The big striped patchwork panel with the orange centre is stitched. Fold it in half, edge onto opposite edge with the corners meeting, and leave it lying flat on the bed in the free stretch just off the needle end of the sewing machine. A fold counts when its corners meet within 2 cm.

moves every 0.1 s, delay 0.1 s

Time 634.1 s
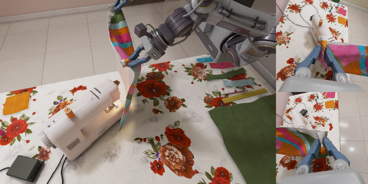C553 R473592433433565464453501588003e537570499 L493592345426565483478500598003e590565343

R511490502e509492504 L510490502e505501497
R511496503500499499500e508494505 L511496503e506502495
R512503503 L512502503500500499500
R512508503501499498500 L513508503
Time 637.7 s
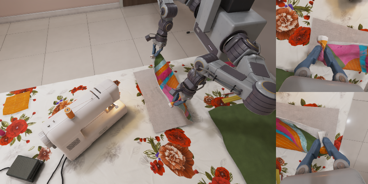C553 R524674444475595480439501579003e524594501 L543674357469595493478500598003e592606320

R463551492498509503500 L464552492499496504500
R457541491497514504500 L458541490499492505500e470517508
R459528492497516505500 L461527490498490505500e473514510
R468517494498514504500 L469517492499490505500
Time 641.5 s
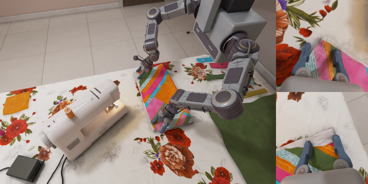C553 R498709443448585493487500599054e525636499 L525709344455584471445500583055e578621325

R501489509501498500500 L506488495500502499500
R502478506501495500508 L506477496500505499510
R503465503500491500500 L506465499500509500500
R506457503500488500512 L507458501500512500514
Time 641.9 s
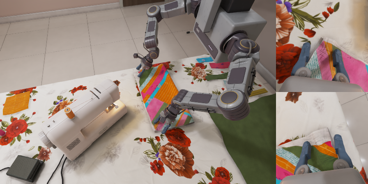C553 R499704446448585491484500599063e524632503 L527704343455585472447500585062e583618322

R510453503500486500500 L510454503500514500500
R512454503501485500500 L512454504500515500500
R511458502501487500500 L511458504499513500500
R509465502500491500500e499473509 L509465503499509500500
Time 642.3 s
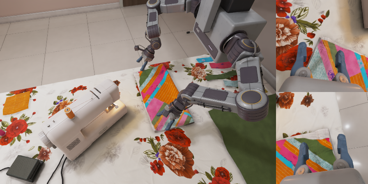C553 R502689446450585483468500595072e523623509 L531689344451585480462500592072e596612319

R506477502500495500500e499479505 L505478502500505500500
hold
hold
L500499500
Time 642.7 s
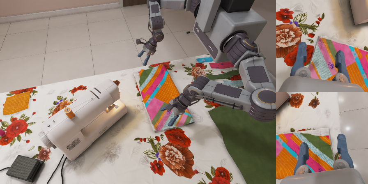C553 R504681447451585480462500592072e523618510 L533681345449585483468500595072e599611318

hold
hold
hold
hold
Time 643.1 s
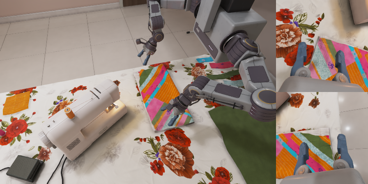C553 R504681447451585480462500592072e523617510 L533681345450585483468500595072e599611318

hold
hold
hold
hold
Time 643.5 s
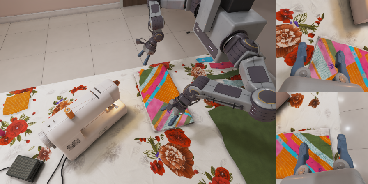C553 R504681447451585480462500592072e523617510 L533681345450585483468500595072e599611318

done
